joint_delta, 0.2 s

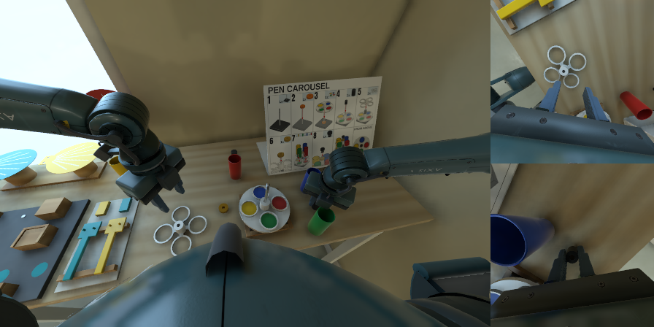R joints 101 61 -124 133 -112 71 -69, 340 -248 20, 12 -8 -99, -57 -82 -1, 21. L joints 124 42 -121 131 -76 69 -40, 326 148 134, 1 0 -100, 87 -50 1, 44. Torso joints 323. Base. Head -5 47. Camera 109 -7 471, 68 -6 -73, -9 -100 0

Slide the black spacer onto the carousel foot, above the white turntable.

R525495523516539526506492 E501500
